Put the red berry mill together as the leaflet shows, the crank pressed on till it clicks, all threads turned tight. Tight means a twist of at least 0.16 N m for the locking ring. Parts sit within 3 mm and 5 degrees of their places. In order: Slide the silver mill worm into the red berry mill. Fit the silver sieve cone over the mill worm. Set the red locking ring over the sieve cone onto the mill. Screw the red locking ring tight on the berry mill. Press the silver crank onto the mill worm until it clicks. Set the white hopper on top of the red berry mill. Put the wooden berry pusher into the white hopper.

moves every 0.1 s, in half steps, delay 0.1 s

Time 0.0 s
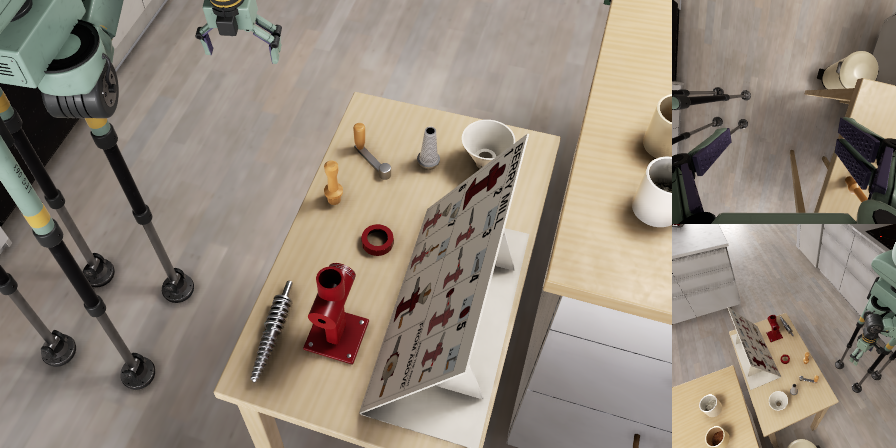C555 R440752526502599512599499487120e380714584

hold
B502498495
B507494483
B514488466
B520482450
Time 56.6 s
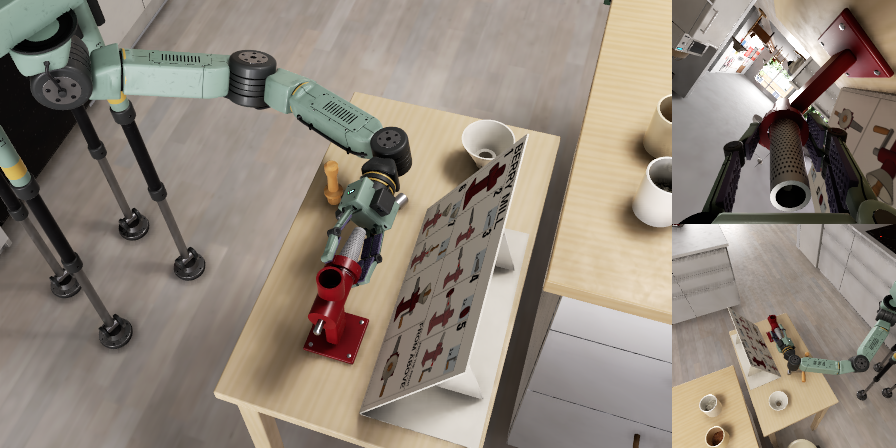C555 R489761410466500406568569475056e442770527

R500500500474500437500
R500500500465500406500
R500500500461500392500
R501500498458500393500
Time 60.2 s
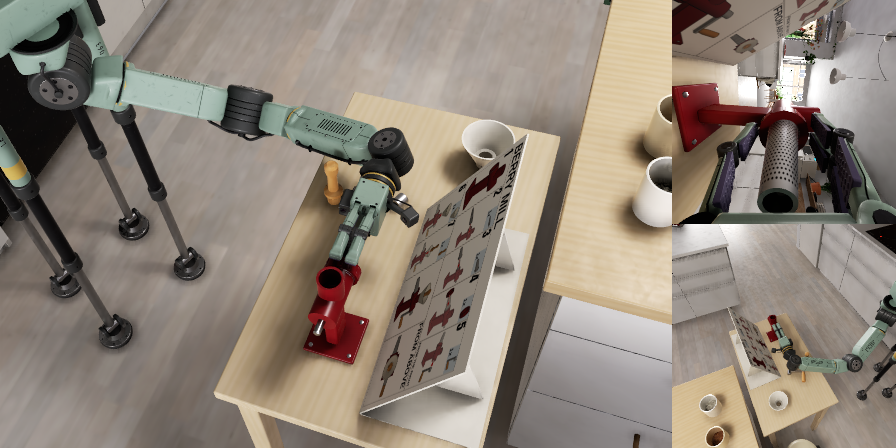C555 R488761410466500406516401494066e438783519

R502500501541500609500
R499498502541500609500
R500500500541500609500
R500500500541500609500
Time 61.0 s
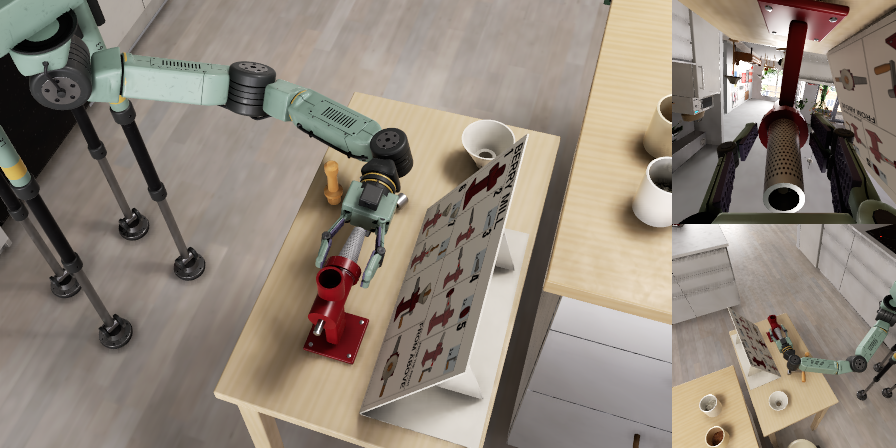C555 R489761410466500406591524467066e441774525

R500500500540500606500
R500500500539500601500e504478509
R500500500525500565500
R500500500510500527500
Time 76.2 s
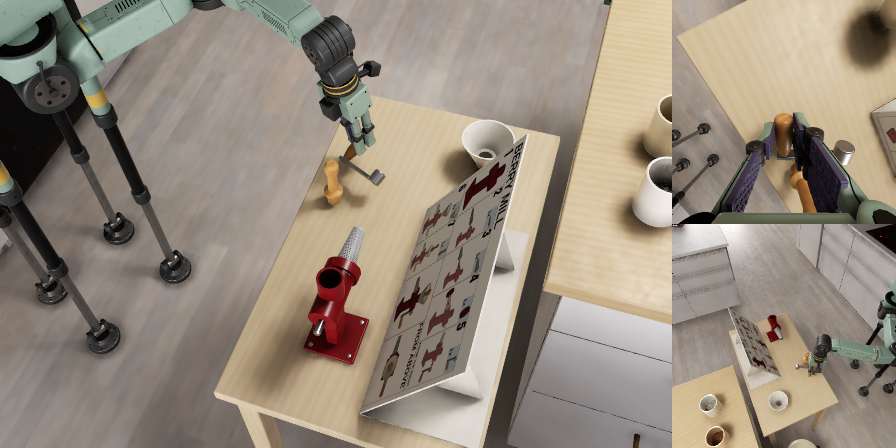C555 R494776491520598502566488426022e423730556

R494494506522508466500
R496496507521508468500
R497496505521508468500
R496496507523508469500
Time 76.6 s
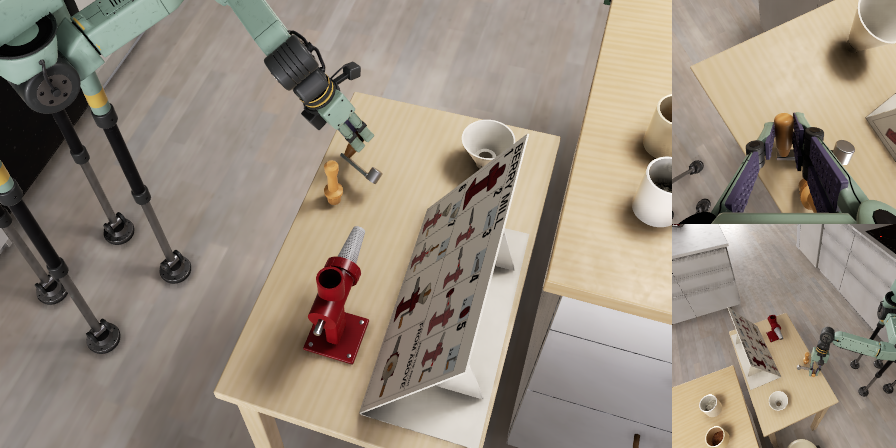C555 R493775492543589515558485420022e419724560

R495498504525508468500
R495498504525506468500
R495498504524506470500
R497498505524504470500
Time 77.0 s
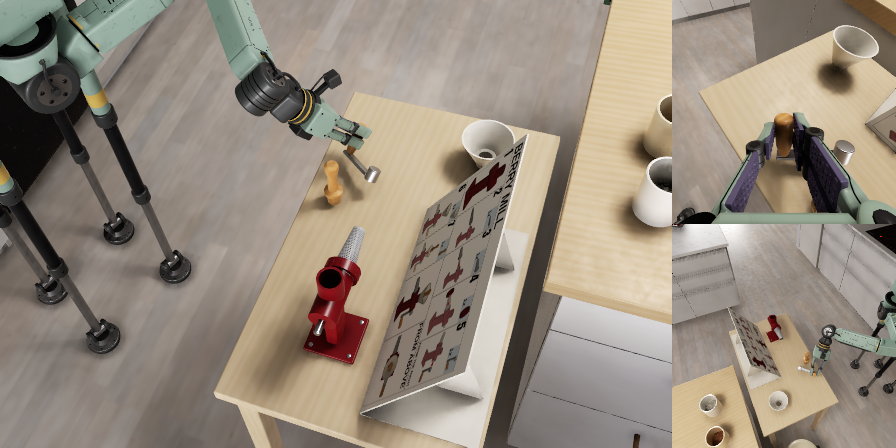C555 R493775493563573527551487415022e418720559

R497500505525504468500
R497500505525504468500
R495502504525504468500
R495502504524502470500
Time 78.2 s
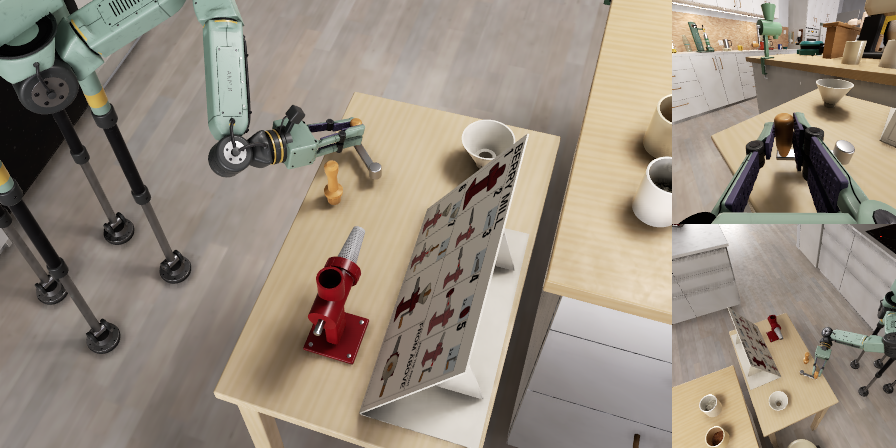C555 R491775495588523543543501410022e424717547

hold
R500512500499500497500
R500524500
R498532499
R498528499
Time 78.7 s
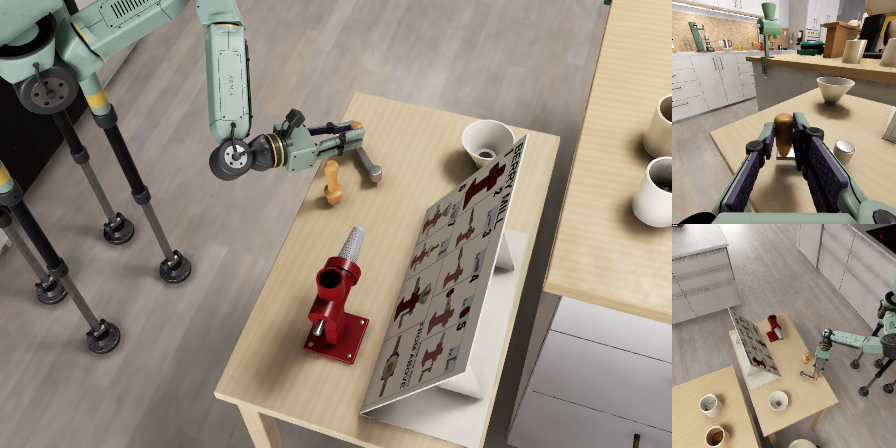C555 R491778496588522543544500410022e425719547

R498518499
R500506500
hold
hold
R500500500501500498522
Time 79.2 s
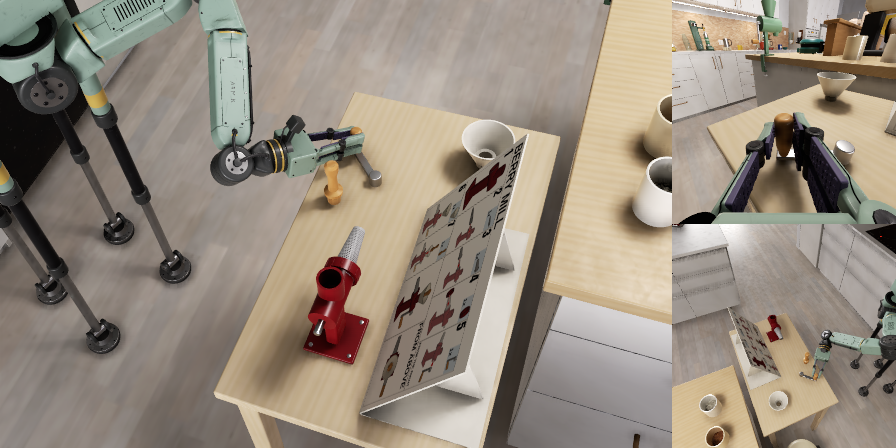C555 R491781495588522542544500410022e426722546

hold
hold
hold
hold
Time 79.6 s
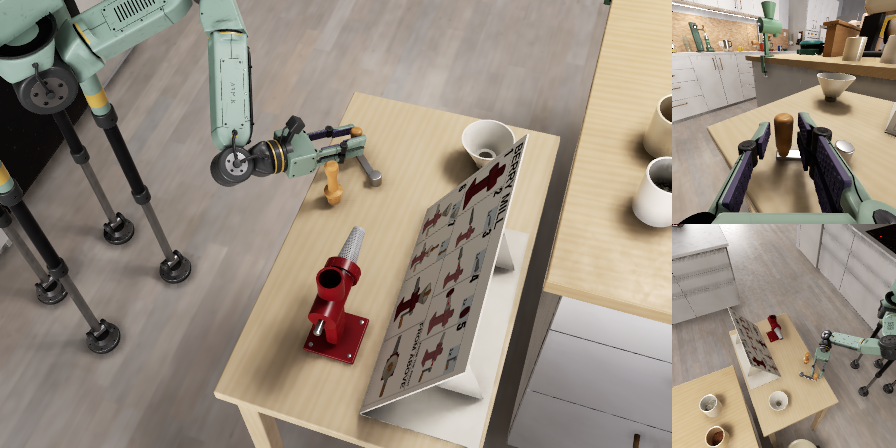C555 R491781495588521543543500410039e426722546

hold
R487498495
R463492483499500502500
R449484477499504509500
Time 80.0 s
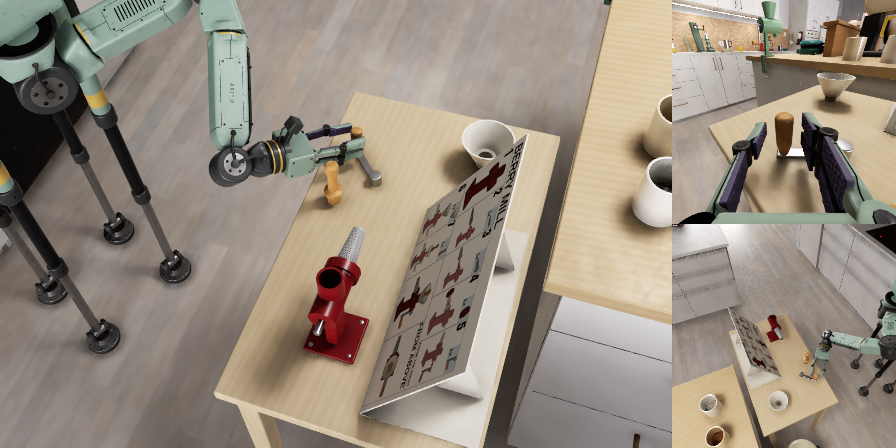C555 R489781495588521543543500410044e426722546

R454478480500510521500
R468476488502516529500
R482478492503520534500
R491482495503520534500e460468549
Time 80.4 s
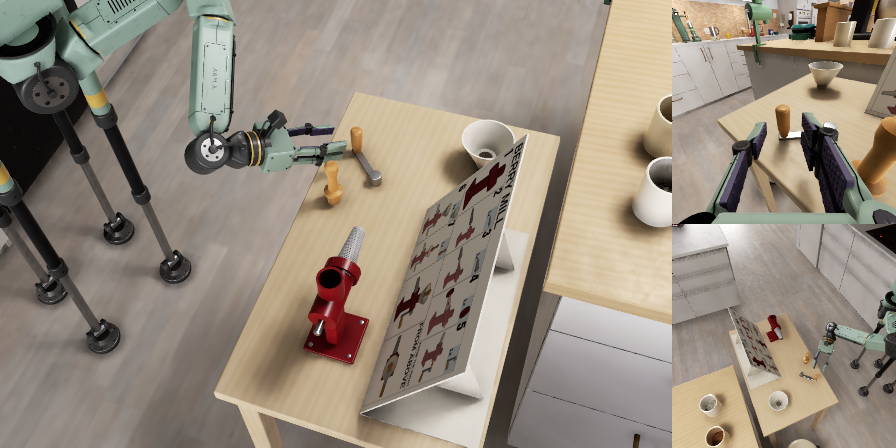C555 R480777491587535535535507407044e423717549

R499482497503522534500e464502562
R501484498504522533500e473532563
R505484499504524533500e474526552
R506484497507524532500e479520541
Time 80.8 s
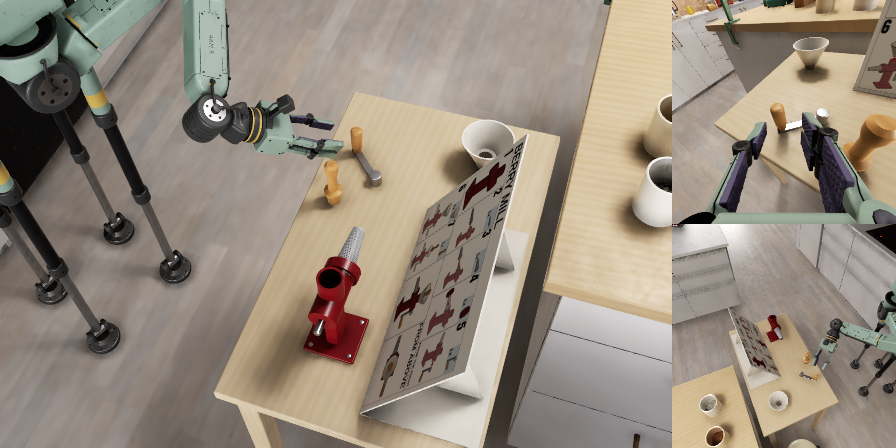C555 R480773490580555524518516403044e416716560

R511484497505524531500e485528533
R514488496505526531503e489524524
R515490497505526531503
R516488496506526529500
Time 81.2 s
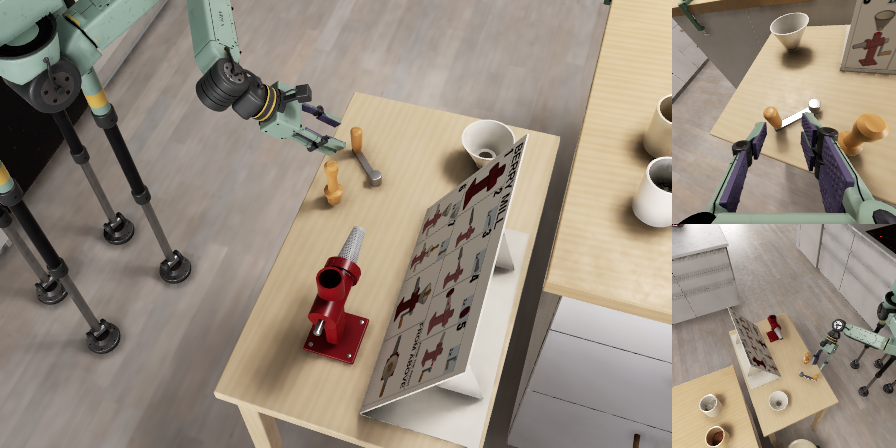C555 R482770490569571513496521402045e412720567

R519490495506526529500
R524492495508528530500
R525494493509528528500
R527494493507528527500
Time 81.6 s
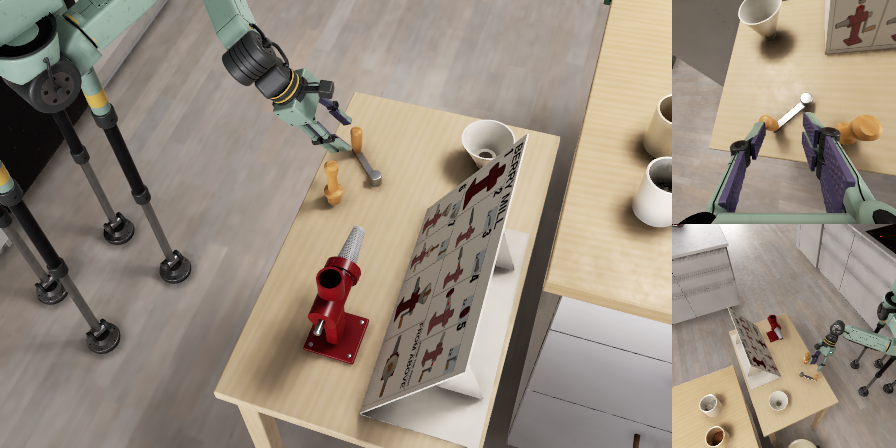C555 R486768489554584505473522406047e412720567

R528496491506526529500
R531498490506528529503
R531502486506528529500
R534504485506528529500
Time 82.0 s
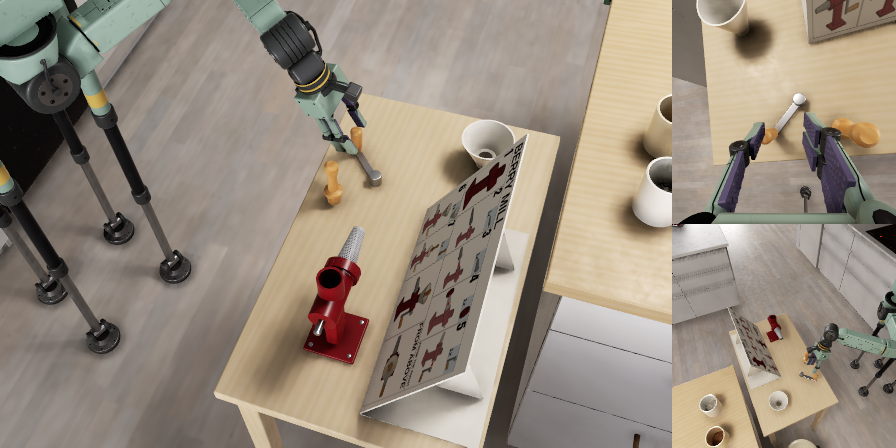C555 R492768487536593500452519415050e417721561

R533508482506526529500
R533512480506524529500
R531518474506522529500
R526522471506520526500
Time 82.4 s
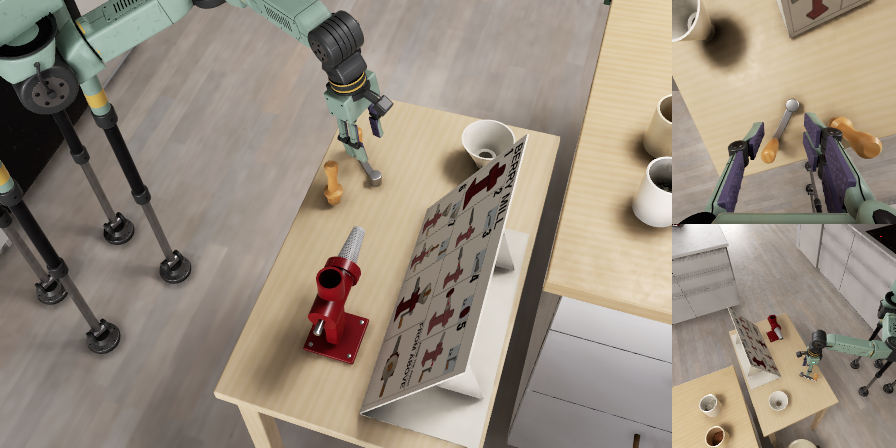C555 R499770483515599498434509425050e425723549

R516522472503516523500
R507516481503510515500
R503508490
hold
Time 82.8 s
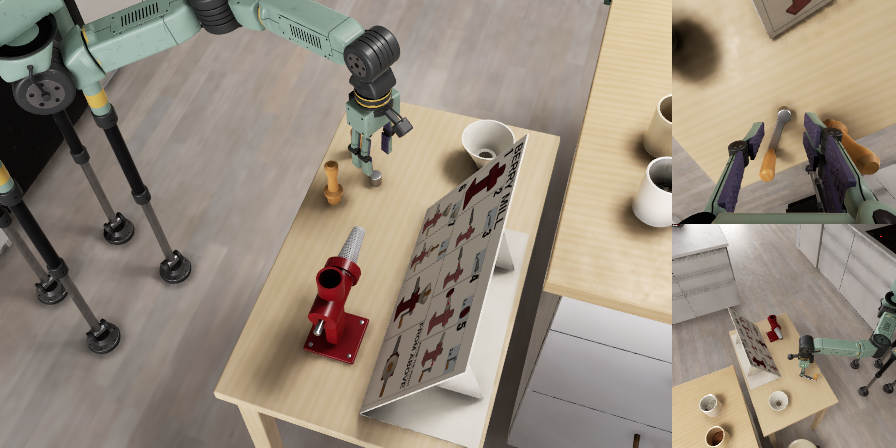C555 R502773478500600500426500433050e432726534

hold
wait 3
R501498503
hold
hold
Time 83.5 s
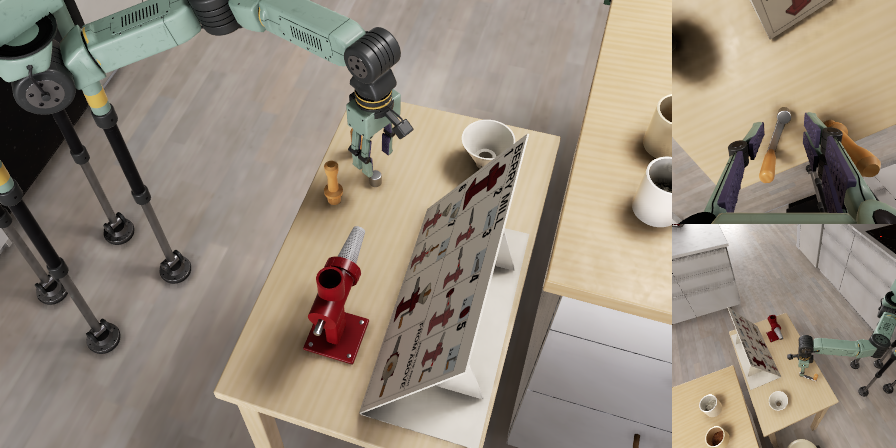C555 R502774478501600500426500433050e432727534

hold
R499522497
R499542497499500502500
R499554497
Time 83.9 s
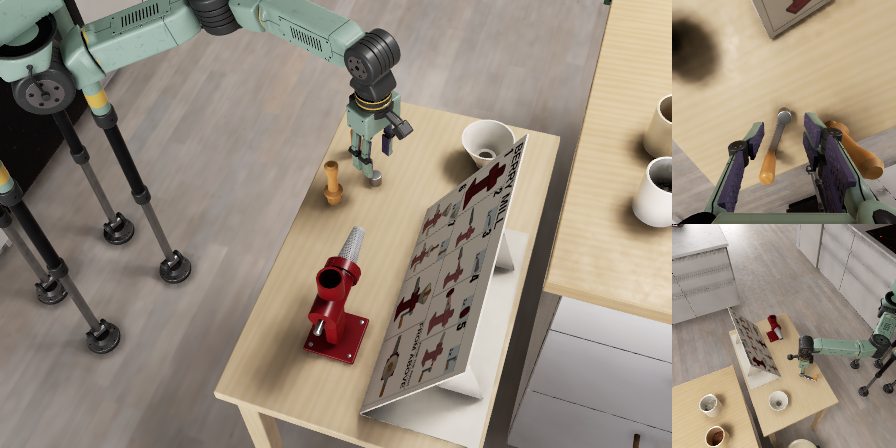C555 R502776478500600500426500433050e432727534

R501548498
R498542499
R500534500
R500522500
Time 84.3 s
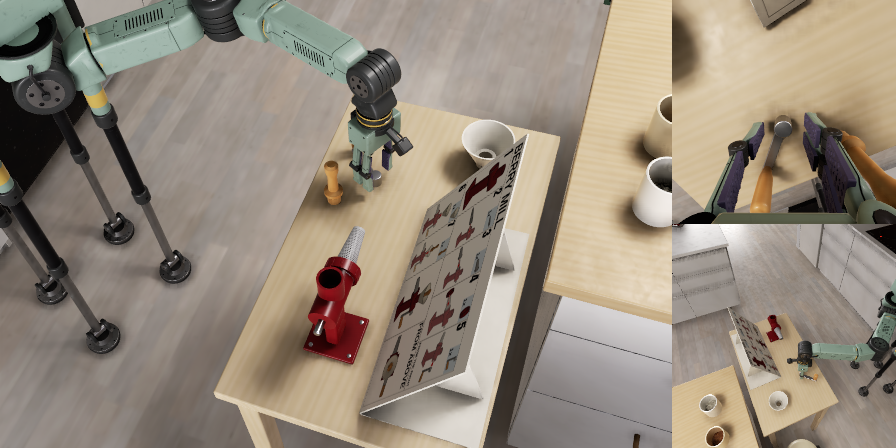C555 R502786478500600500426500433050e433732535

hold
hold
R500498500500500500460
R500500500500500500460
R500500500500500500460
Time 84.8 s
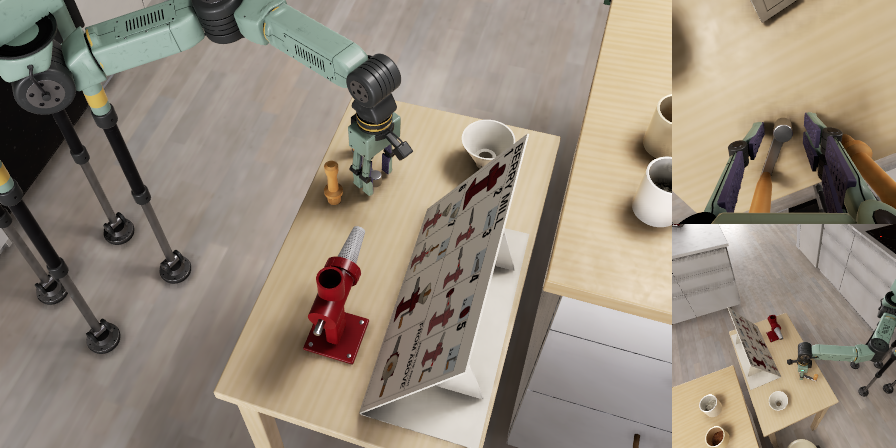C555 R502787478500600499426499432049e433733535

R500500500500500500460
R500500500500500500463
hold
R500500500
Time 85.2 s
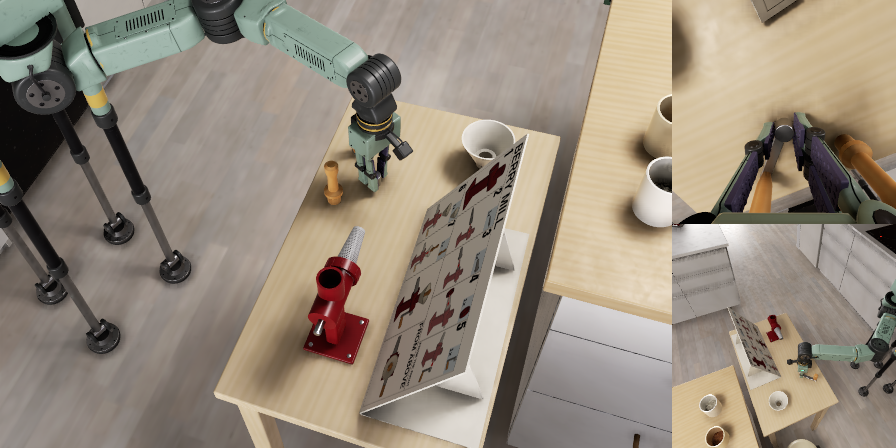C555 R502787478500600500426500433022e433733535

hold
hold
hold
R500496500
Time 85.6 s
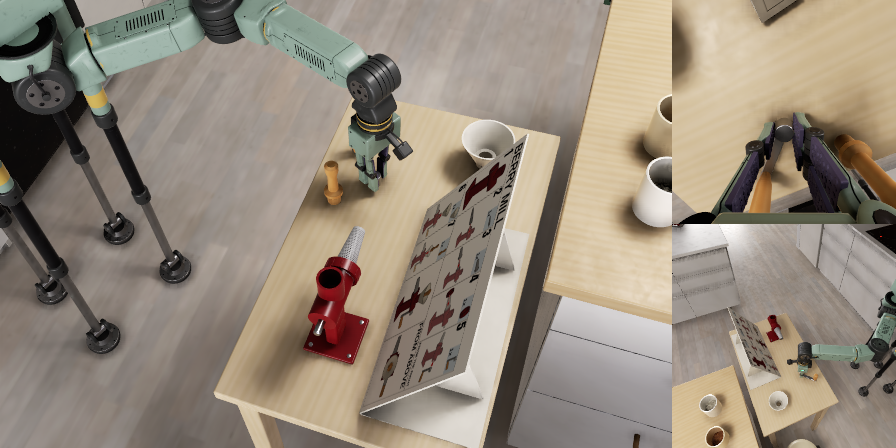C555 R502787478500600499426499432022e433733535

R500476500
R500454500
R500444500
R500448500
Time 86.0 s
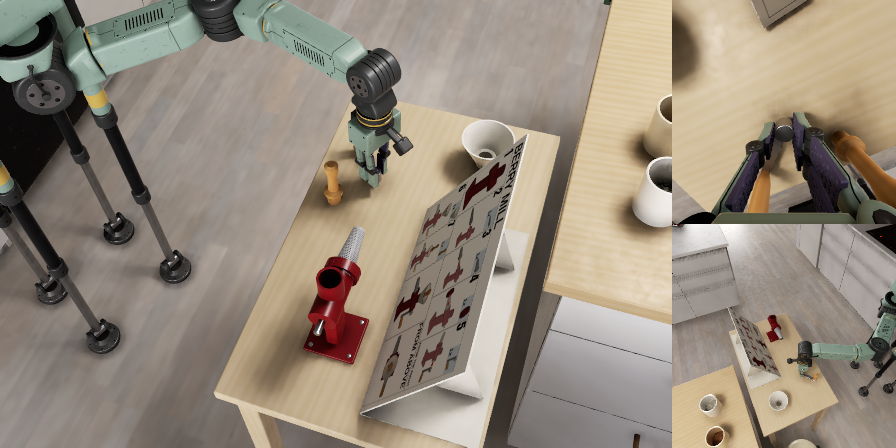C555 R502783478500600499426499432022e432731535

R500468500
hold
hold
hold
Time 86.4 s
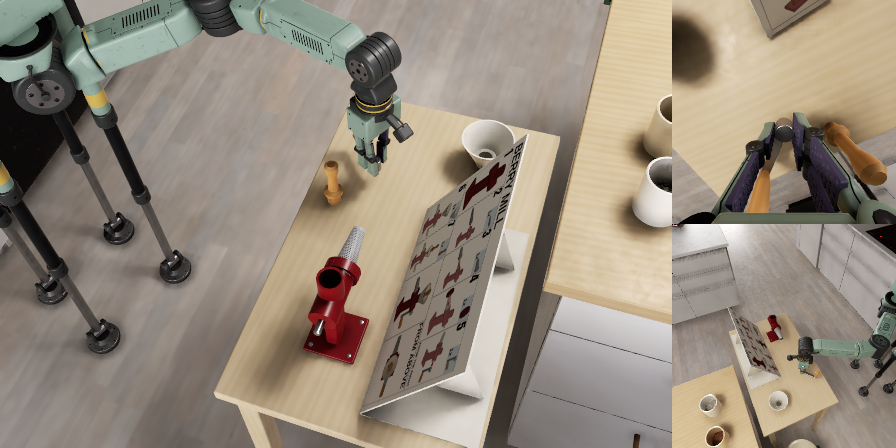C555 R502776478500600499426499433022e432728534

hold
R494490522503496495500
R489478547505490487500
R485462574506484478500
R483458585508482474500
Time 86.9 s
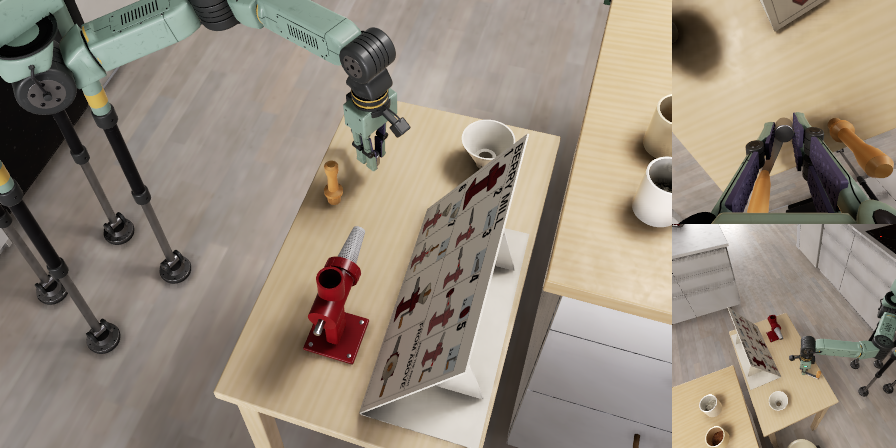C555 R501774482504600501428504430022e430726539

R484456588509478473500
R486458584507478472500
R490462577504476472500e449476568
R494466570503476474500
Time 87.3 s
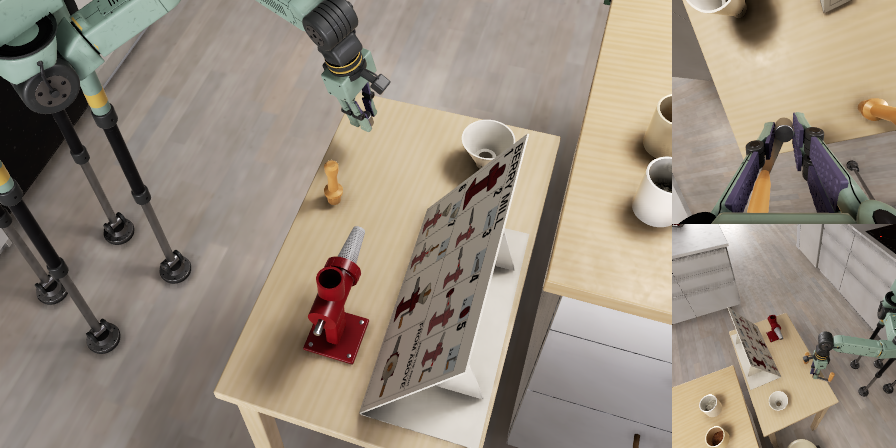C555 R498766499523597509442521421022e419718557

R497468561503476474500
R497470556503474474500
R500472551502474473500e467498537
R503476546500474472500e478518534
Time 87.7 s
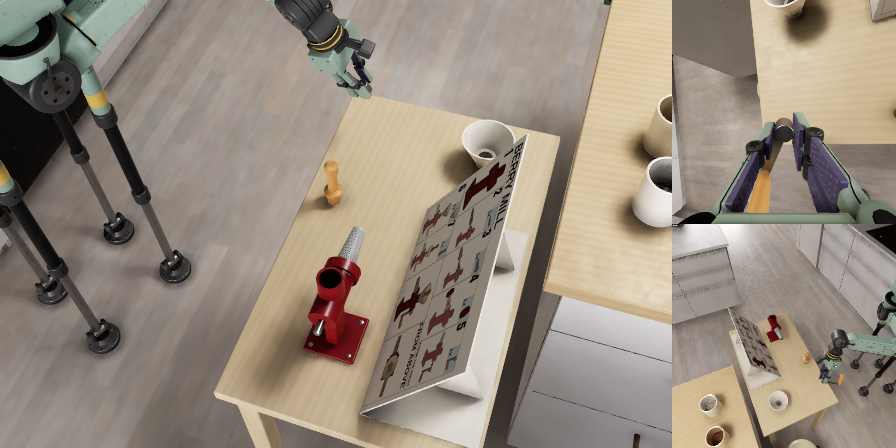C555 R497759512539591516461532414022e410714567

R507480539499474474500e482516527
R509480533499472474500
R510482531499472474500
R512484528497472473500
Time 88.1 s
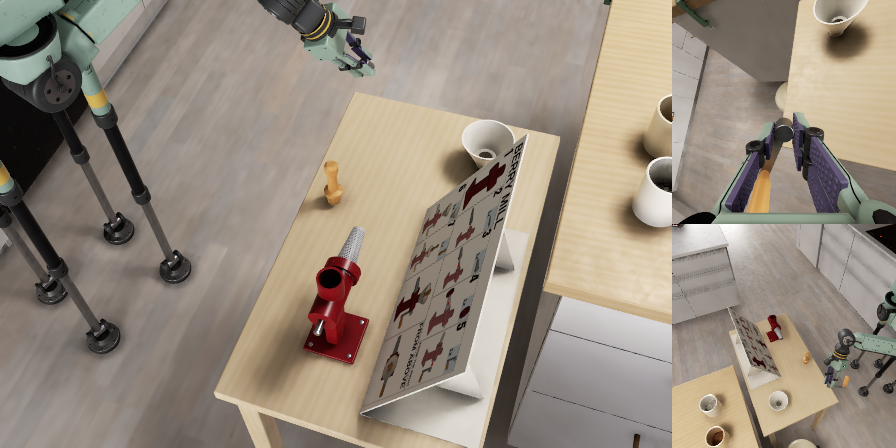C555 R498754521552582524485537408022e405716572

R513488521496474475500
R514490515495476476500
R512492511497480482500
R509494508499484486500
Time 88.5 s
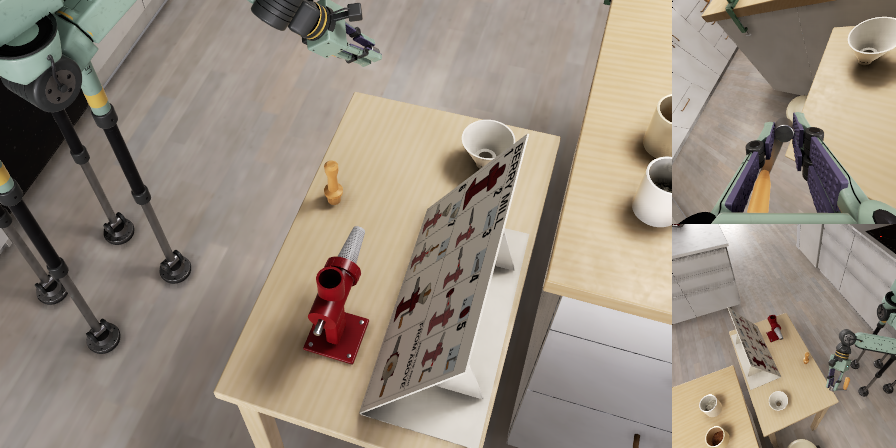C555 R500752526560573533509535407022e404715573

R505498503500492493500
R502500501
hold
R499498502500500500500
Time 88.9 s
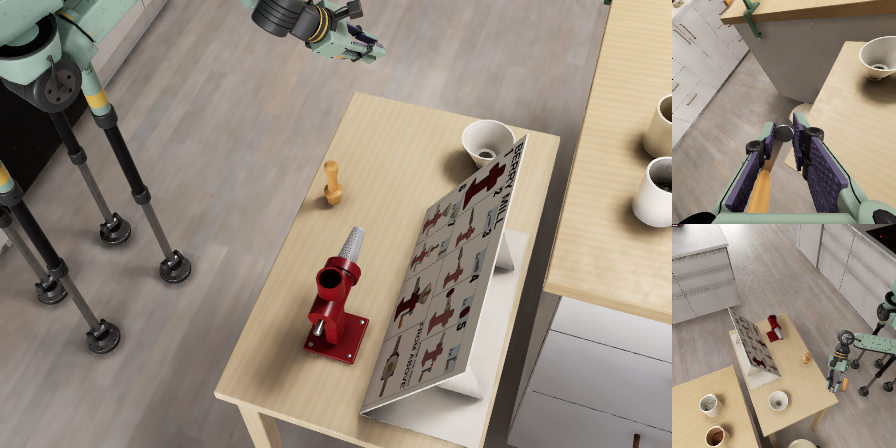C555 R501751527563569537518533407022e404715573

R500500500
B501499500
B501497500
B502493500
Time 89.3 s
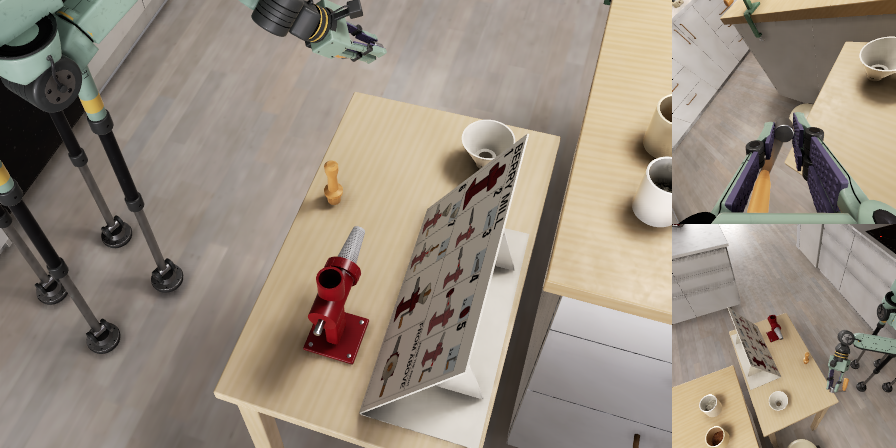C555 R501751527563569537518533407022e404715573

B503490501
B504487501
B505485501
B505483500
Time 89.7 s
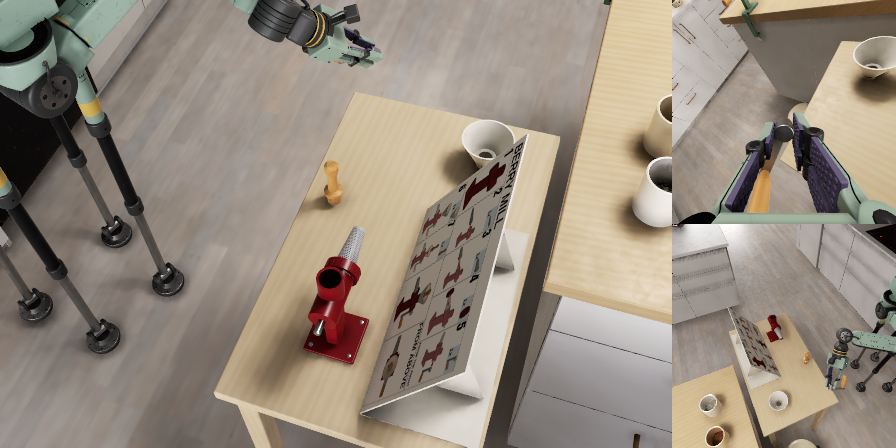C555 R500751523563569537518533407022e403715569

B506480501
B507477501
B508474501
B508472501
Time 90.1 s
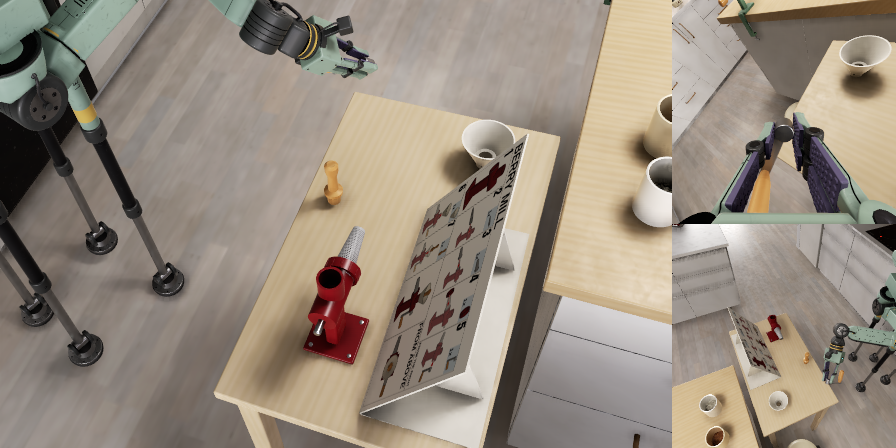C555 R496751515562569537518533407022e400715562

B509470502
B510468502
B511466502
B511464502
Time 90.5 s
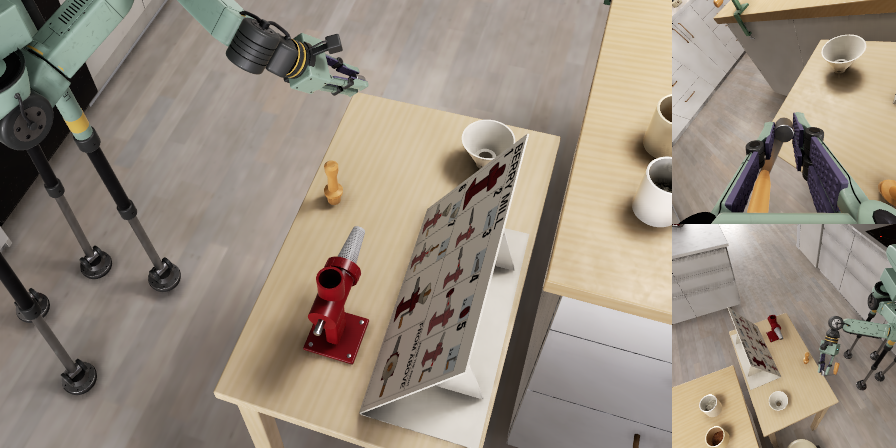C555 R492751503562569537519533407022e395715550

B511462502
B512460502
B513458502
B513456502
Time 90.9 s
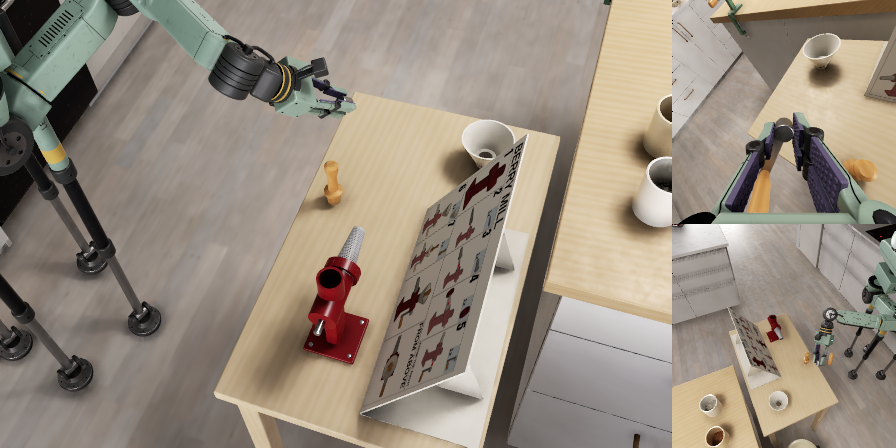C555 R486751489562569537519533408022e389715536

B513455502
B514455502
B514454502
B514454502
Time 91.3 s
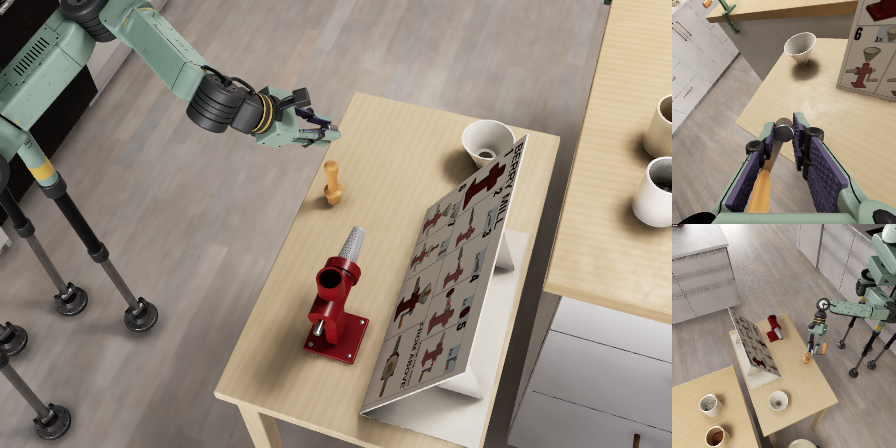C555 R479751473562569538520533408022e382715519

B515452502
B515452502
B515451503
B515451503
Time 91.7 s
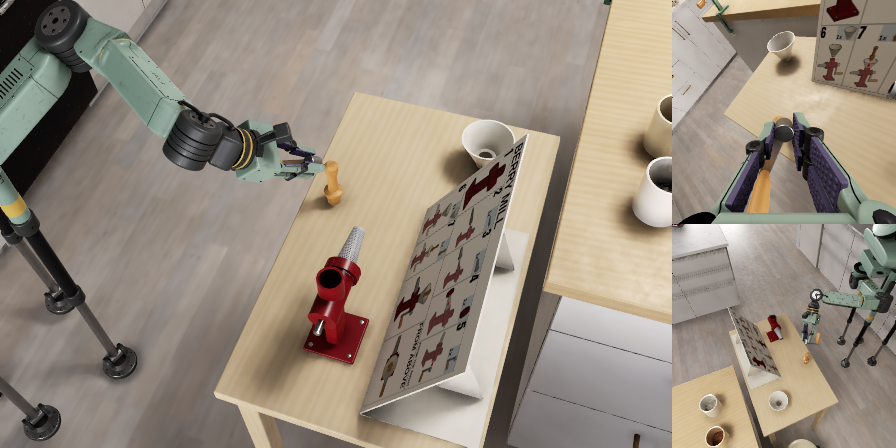C555 R472751454562569538520533408022e375715500

B515451502
B515451502
B514452502
B514452503
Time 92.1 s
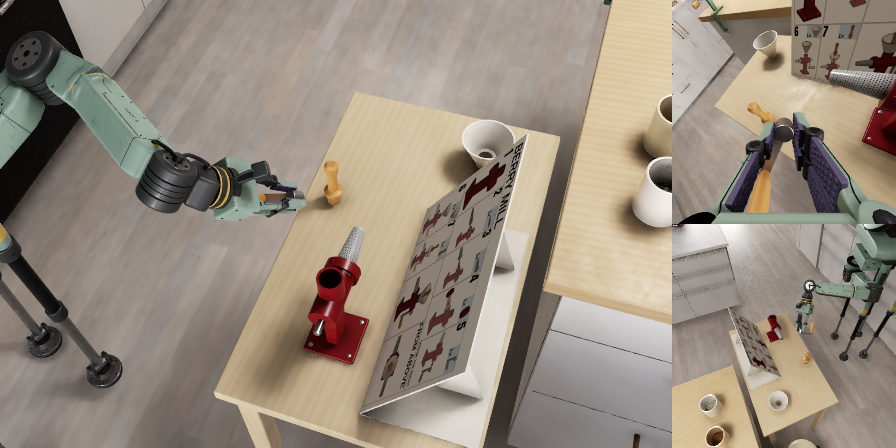C555 R465751436561569539521533408022e367715481

B514453502
B515453502
B514455502
B514455503
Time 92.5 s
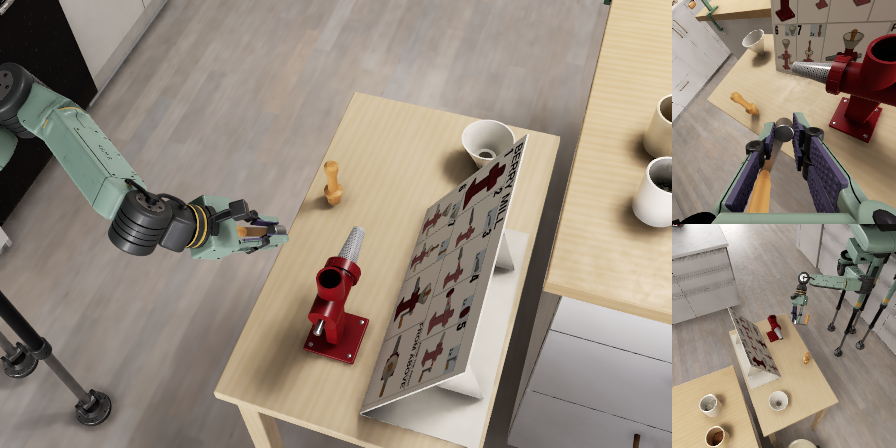C555 R458751419561569539521533408022e360715463

B513458502
B512459502
B511461502
B511463502
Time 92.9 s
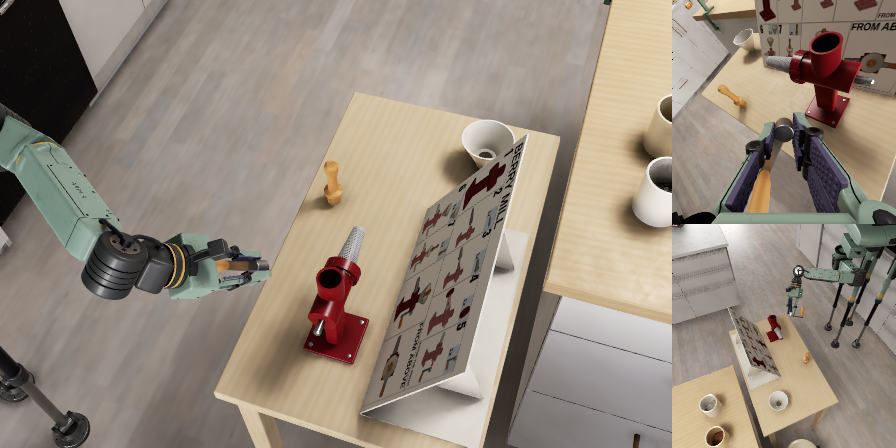C555 R452751403561569540522533408022e353715446

B511464501
B511466501
B510468502
B509470502
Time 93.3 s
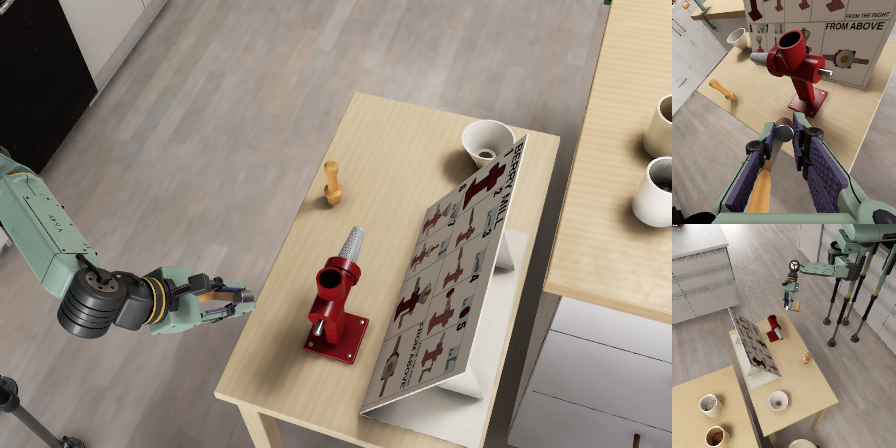C555 R447751389561569540522533408022e348715432

B508473501
B508475501
B507478501
B506480501
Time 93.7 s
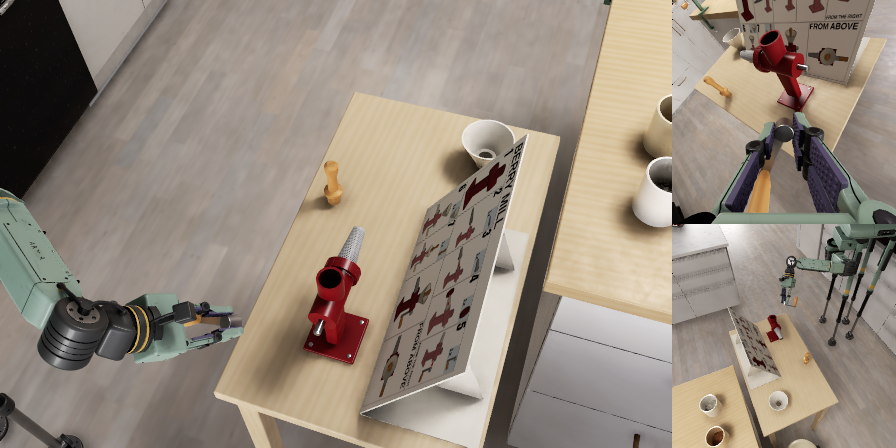C555 R443751379561569540523533408022e344715421

B505483501
B504486501
B503488501
B503491500
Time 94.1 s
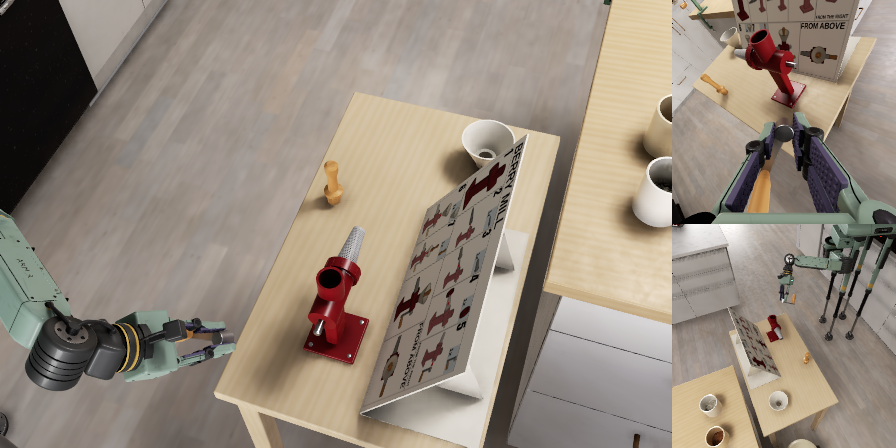C555 R441751373560569540523533409022e342715414

B502494500
R500500500
hold
hold
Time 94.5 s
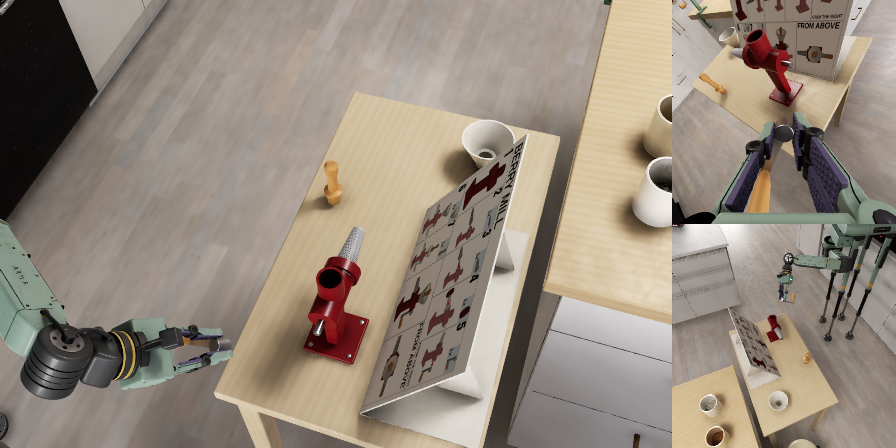C555 R440751371560569540523533409022e341715412

hold
R502500501
R509500505500492493500
R516500509498486487500
R524502511498478480500
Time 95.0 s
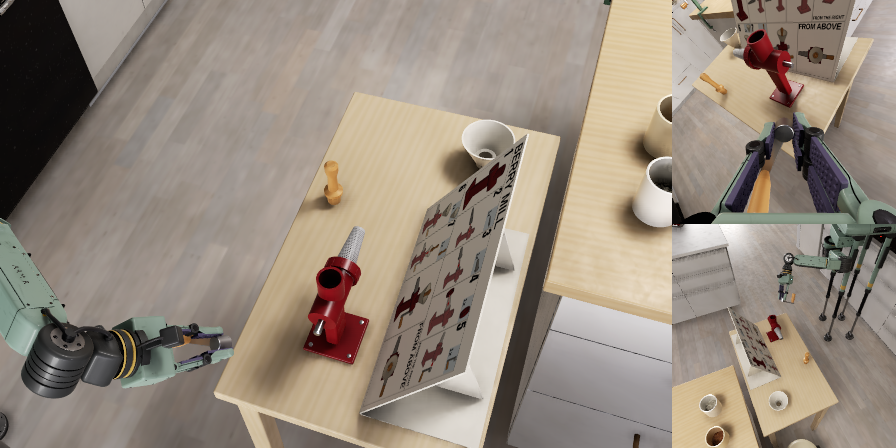C555 R441751372561568541525533409022e341715412

R529502514498474476500
R532506509497472473500
R532506505497472473500
R532506500500472472500
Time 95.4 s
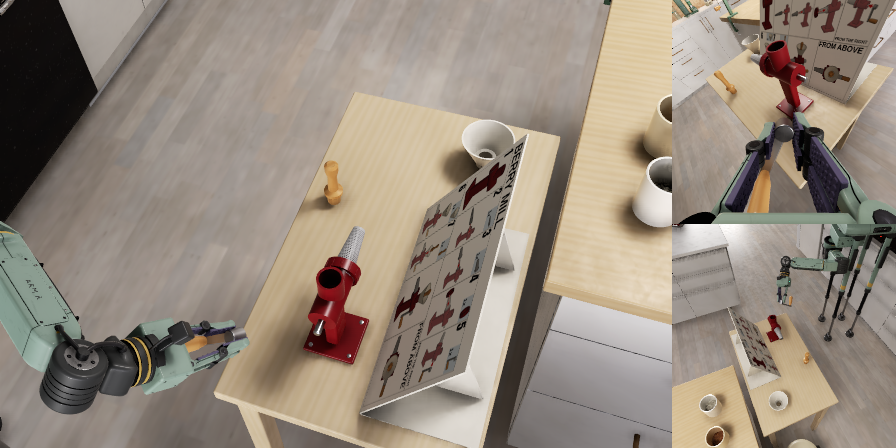C555 R446752374563559551545525414022e345717409

R533508498500472472500
R534510494500472472500
R535510492498472471500
R534510490501472470500
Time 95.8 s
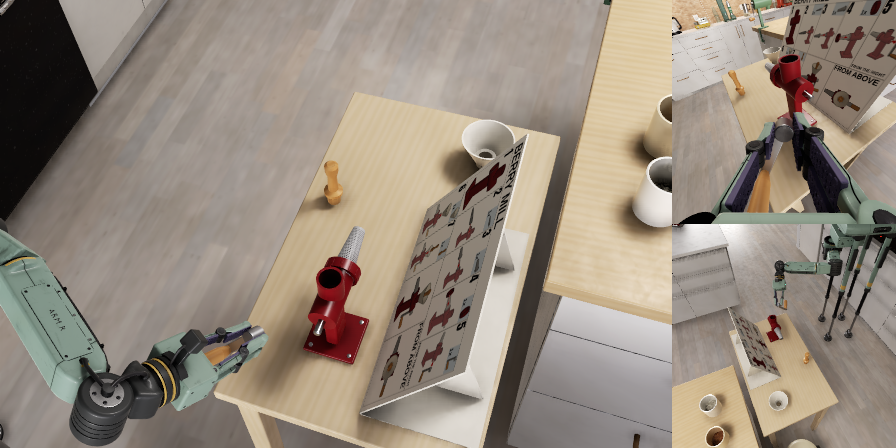C555 R453753374562547563565514426022e353721401

R534512490501472470500e542514443
R533514487503474471500e540502435
R533512487504474470500e537498429
R530512488504476470500e537500424
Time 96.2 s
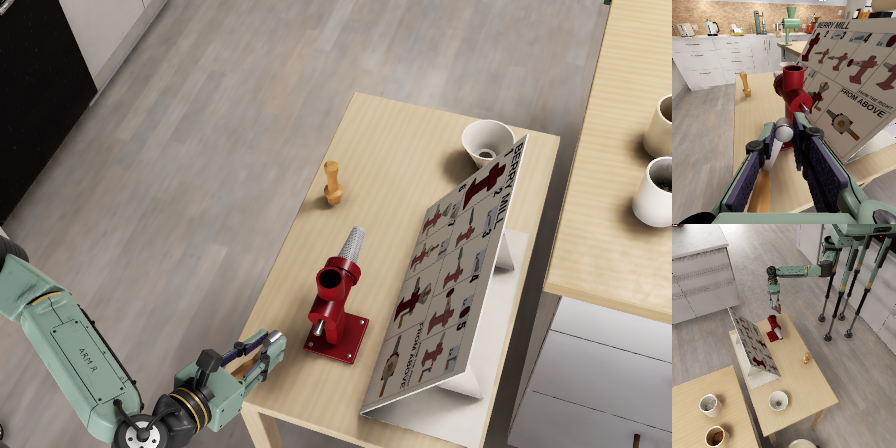C555 R460756372556534575580499440022e363724390

R530512488505476471500e534498418
R531512490505476471500e532502412
R533510491508476470500e532520410
R531512495508478470500
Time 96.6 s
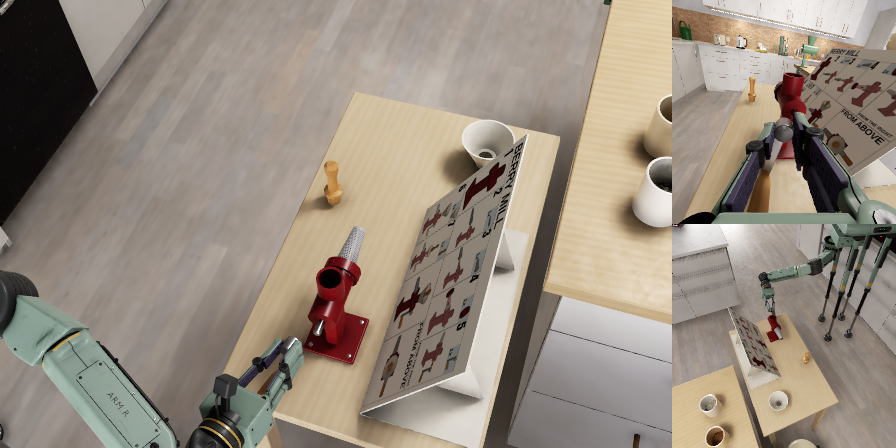C555 R467758370547519586588483455022e370724373

R528512495510480471500
R520510498511484476500
R514506499510488483500
R509504501506494490500
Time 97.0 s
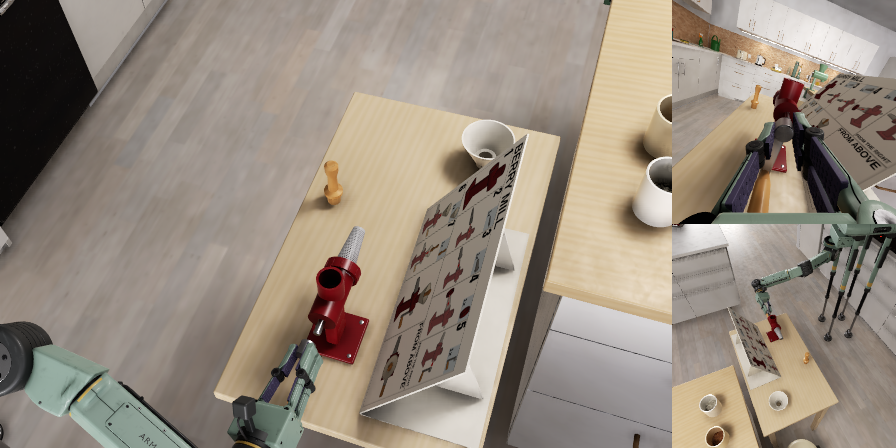C555 R472760369537505593589468467022e375734358

hold
hold
hold
hold
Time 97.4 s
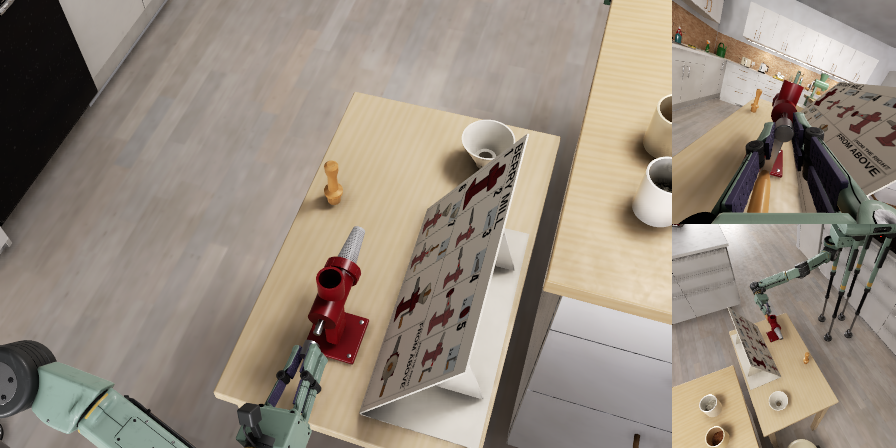C555 R474761369534500594588465468022e376737354

R505500512497500501500
R509500524
R512500530
R510500527
